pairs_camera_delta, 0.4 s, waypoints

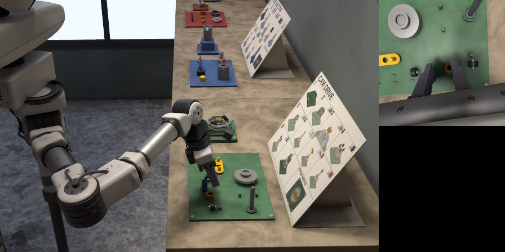R 68 145 1352, 33 80 50, 11 49 -86, 32. Base. Camera 1734, -1 -87 -49

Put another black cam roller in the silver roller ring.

position x=-3 y=+42 z=-49 rotation rx=-0.1 ry=+6.4 rz=+3.6 grip=+3 | base forward=+0 left=+0 turn_left=+0.0
